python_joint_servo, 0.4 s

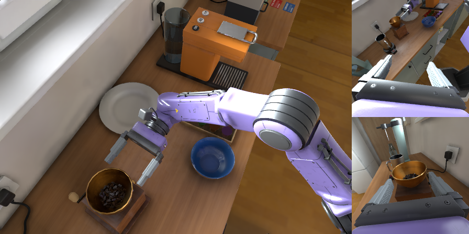R joints 144 32 -46 90 121 -105 78, 520 -515 1045, 79 58 -19, 59 -81 0, 94. L joints 154 58 49 122 -4 -51 117, 410 59 1169, 11 -83 -55, -91 14 -39, 94. Torso joints 709. Camera 510 -269 1689, -22 -47 -85, -94 34 6
right.servo_j([2.514, 0.554, -0.797, 1.565, 2.109, -1.837, 1.356])
right.gripper.move(0.094)
left.servo_j([2.693, 1.011, 0.848, 2.132, -0.076, -0.884, 2.050])
left.gripper.move(0.094)
torso.move(0.709)

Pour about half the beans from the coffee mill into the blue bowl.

right.servo_j([2.439, 0.703, -0.650, 1.543, 2.162, -1.858, 1.242])
left.servo_j([2.694, 1.013, 0.847, 2.133, -0.077, -0.885, 2.049])
